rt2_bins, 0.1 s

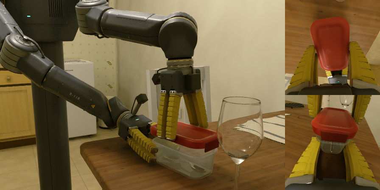R 728 225 28, 92 31 -25, 32 -95 0, 74. L 784 242 89, 9 2 -100, 28 -96 0, 93. Camera 1333 -106 308, -90 39 -19, 40 92 -1

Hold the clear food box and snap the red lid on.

0 128 128 128 128 128 128 105 129 129 127 125 133 128 63
